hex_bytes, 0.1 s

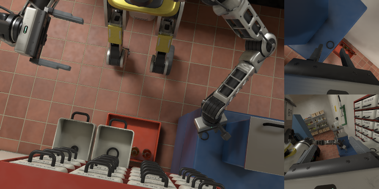R -164 651 229, 97 7 -24, -24 7 -97, 110. L 277 1118 24, 12 92 -37, -95 0 -30, 56. Camera 1206, 1 99 16, 100 -1 0

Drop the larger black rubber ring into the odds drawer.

8008008008008008000007E97F98768008008007DD
